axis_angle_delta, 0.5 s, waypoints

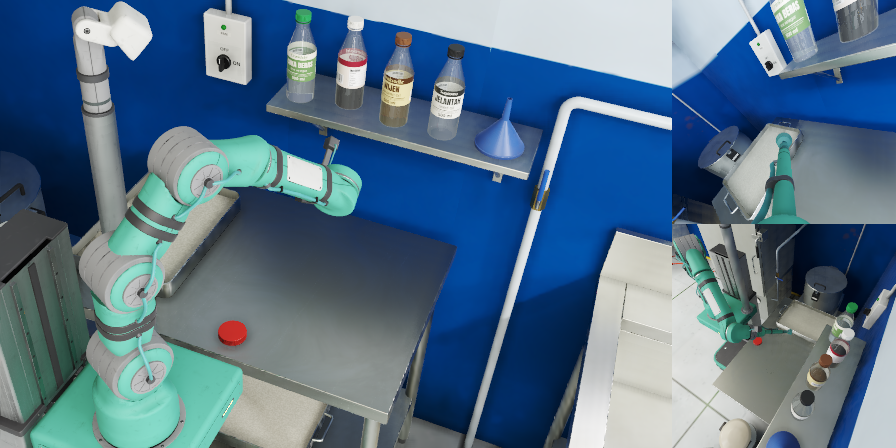R 64 592 296, -70 56 -45, 71 62 -33, 40. Camera 664 -753 1365, -24 73 -64, 93 36 6

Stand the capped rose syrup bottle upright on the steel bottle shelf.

position: -7.4 -1.1 -17.7; rotation: -0.03 0.32 0.95 26.4
